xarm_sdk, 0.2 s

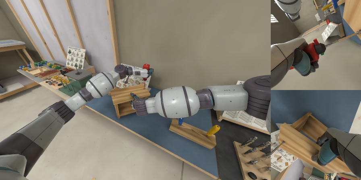R 719 229 967, 74 67 1, 2 -1 -100, 11, tips 23 40 153, 32 72 154, 7 72 154. L 891 115 1135, 87 -48 -6, 47 87 -14, 0, tips 12 -56 140, 27 -38 131, 8 -43 97. Base. Head 18 37. Camera 202 27 1449, 76 25 -60, 31 -95 0
right.set_servo_cartesian([719.3, 228.9, 967.4, -89.5, -1.0, -48.1])
right.set_gripper_position(82)
right.move_thumb(22.7, 40.4, 152.6)
right.move_index(31.6, 72.0, 154.1)
right.move_middle(6.9, 72.5, 154.0)
left.set_servo_cartesian([891.0, 114.8, 1134.7, -113.1, 81.5, -141.7])
left.set_gripper_position(0)
left.move_thumb(12.5, -55.7, 140.4)
left.move_index(27.4, -38.1, 130.9)
left.move_middle(7.8, -43.4, 97.0)
base.move(0.0, 0.0, 0.0)
head.move(18.2, 36.9)

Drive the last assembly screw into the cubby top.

right.set_servo_cartesian([719.5, 228.0, 968.2, -89.3, -0.9, -48.1])
right.set_gripper_position(0)
right.move_thumb(32.5, 78.3, 135.6)
right.move_index(28.8, 45.2, 141.1)
right.move_middle(7.0, 62.1, 149.6)
left.set_servo_cartesian([889.7, 113.9, 1128.9, -110.0, 81.8, -140.2])
left.move_thumb(17.4, -74.9, 132.8)
left.move_index(26.8, -34.6, 127.8)
left.move_middle(8.5, -38.5, 92.6)
base.move(0.1, 0.0, 0.0)
